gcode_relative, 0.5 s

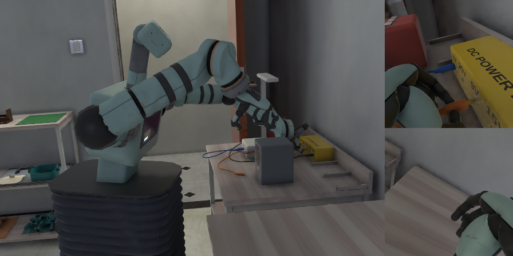R 508 -333 330, -14 24 -96, 98 14 -10, 37, tips 13 5 95, 13 74 96, 5 37 62. L 653 417 22, 55 21 -81, 36 -93 0, 3, tips 14 -26 91, 16 -44 93, 5 -37 53. Base. Camera 569 -1200 574, -23 94 -26, 97 22 -6

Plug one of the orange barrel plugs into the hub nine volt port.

T2 G91 G1 X4.9 Y1.0 Z-0.1 A0.0 B0.2 C0.3 S0.0
T2 M100 (thumb) 0.0 -2.6 -1.6
T2 M100 (index) 0.8 1.7 -1.7
